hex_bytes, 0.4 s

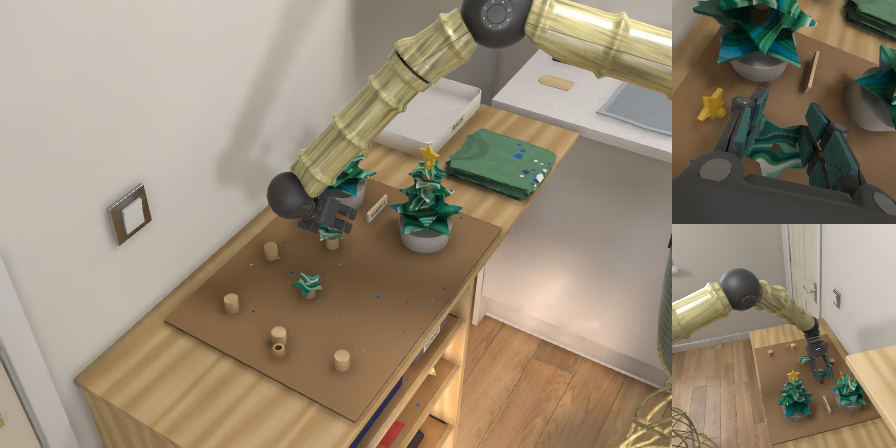R -33 1077 1282, 34 73 60, 87 1 -50, 47. Camera 1151, -2 65 76, 100 3 0

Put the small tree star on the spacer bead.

A0C78A69DA017FC5EFA1D
